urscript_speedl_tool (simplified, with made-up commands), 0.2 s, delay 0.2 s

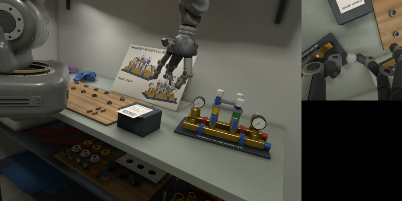R 113 159 788, -8 100 0, -52 -4 85, 18, tips 0 -23 175, 30 95 176, 0 19 176, -30 105 172. Camera 330, 3 30 95, 99 -12 0

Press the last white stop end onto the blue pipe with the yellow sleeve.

speedl(in_tool([-0.102, -0.202, -0.066, -0.04, -0.01, 0.35]), a=5)
rq_move(248)
set_thumb([0.000, 0.000, 0.000])
set_index([0.000, 0.000, 0.000])
set_middle([0.000, 0.000, 0.000])
set_ring([0.000, 0.000, 0.000])
